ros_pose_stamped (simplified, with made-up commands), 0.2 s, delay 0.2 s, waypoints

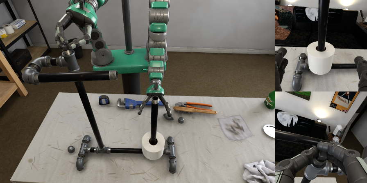R 782 -153 671, 88 -33 -35, -19 -90 39, 2, tips 0 -12 145, 12 1 143, -12 14 147. L 696 125 223, 92 -13 -38, -14 -99 0, 126, tips 0 75 146, 12 -74 147, -12 -74 147. Camera 1261 41 925, -72 1 -70, 4 100 -4
right_pose: {position: {x: 0.7821, y: -0.1529, z: 0.6714}, orientation: {x: 0.820, y: 0.026, z: 0.528, w: 0.219}}
right_gripper: {position: 0.0023}
right_thumb: {thumb_x: 0.0000, thumb_y: -0.0117, thumb_z: 0.1445}
right_index: {index_x: 0.0115, index_y: 0.0010, index_z: 0.1426}
right_middle: {middle_x: -0.0115, middle_y: 0.0145, middle_z: 0.1471}
left_pose: {position: {x: 0.6959, y: 0.1254, z: 0.2227}, orientation: {x: 0.828, y: -0.058, z: 0.557, w: 0.038}}
left_gripper: {position: 0.1261}
left_thumb: {thumb_x: 0.0000, thumb_y: 0.0750, thumb_z: 0.1456}
left_index: {index_x: 0.0115, index_y: -0.0741, index_z: 0.1468}
left_middle: {middle_x: -0.0115, middle_y: -0.0739, middle_z: 0.1467}

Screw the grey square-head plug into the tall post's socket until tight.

right_pose: {position: {x: 0.7821, y: -0.1524, z: 0.6724}, orientation: {x: 0.819, y: -0.021, z: 0.514, w: 0.253}}
right_gripper: {position: 0.0000}
right_thumb: {thumb_x: 0.0000, thumb_y: -0.0045, thumb_z: 0.1415}
right_index: {index_x: 0.0115, index_y: 0.0029, index_z: 0.1432}
right_middle: {middle_x: -0.0115, middle_y: 0.0005, middle_z: 0.1421}
left_pose: {position: {x: 0.6961, y: 0.1258, z: 0.2224}, orientation: {x: 0.828, y: -0.059, z: 0.557, w: 0.038}}
left_thumb: {thumb_x: 0.0000, thumb_y: 0.0749, thumb_z: 0.1457}
left_index: {index_x: 0.0115, index_y: -0.0735, index_z: 0.1468}
left_middle: {middle_x: -0.0115, middle_y: -0.0735, middle_z: 0.1468}
